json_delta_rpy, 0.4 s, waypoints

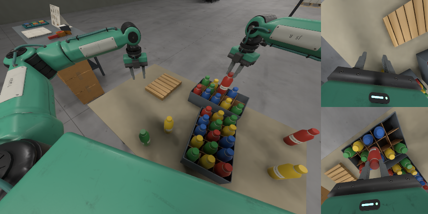R 718 -185 250, -1 0 -100, -68 -73 0, 28. L 576 300 221, 0 0 -100, 47 -88 0, 48. Base. Head 18 51. Camera 128 24 589, 59 19 -78, 31 -95 0

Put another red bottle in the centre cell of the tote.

{"right": {"position": {"x": -1.0, "y": -0.7, "z": -82.4}, "rotation": {"roll": 0.0, "pitch": 0.1, "yaw": 0.0}, "grip": 0.00}, "left": {"position": {"x": 0.2, "y": -0.1, "z": -0.1}, "rotation": {"roll": 0.1, "pitch": 0.0, "yaw": 0.0}}, "head": {"pan": -0.2, "tilt": 0.0}}
